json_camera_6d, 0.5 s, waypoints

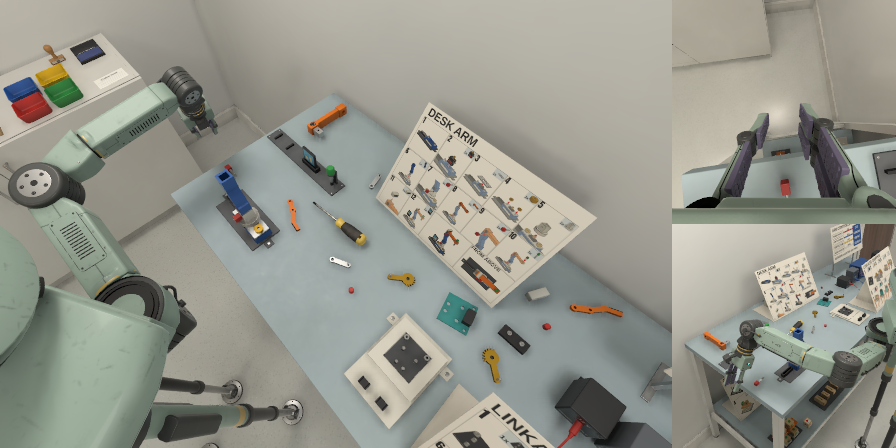R -415 -298 1016, -18 13 97, 84 -49 22, 38. Base. Camera 795, -5 -50 -86
{"arm": {"position": [-0.415, -0.298, 1.016], "rotation": [-0.511, -0.859, 0.023, 0.841, -0.494, 0.222], "gripper": 0.038}, "base": [0.000, 0.000, 0.000]}

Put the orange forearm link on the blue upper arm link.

{"arm": {"position": [-0.254, -0.342, 1.022], "rotation": [0.015, -1.000, -0.001, 0.994, 0.015, -0.107], "gripper": 0.039}, "base": [0.000, 0.000, 0.000]}
